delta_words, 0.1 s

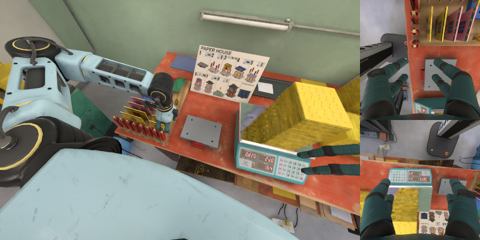R 360 293 39, 0 100 0, -98 0 22, 112, tips 19 -66 131, 19 66 131, -19 66 131, -19 -66 131. L -55 479 257, 0 100 0, 33 0 95, 52, tips 19 34 131, 19 -34 131, -19 -34 131, -19 34 131. Base. Head 25 60. Camera 1489, 0 87 50, 100 0 0

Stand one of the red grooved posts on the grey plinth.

R right 0t500500500i500500500m500500500r500500500 L left 3 down 8 near 1 close 3t500496500i500505500m500505500r500495500 B500500500
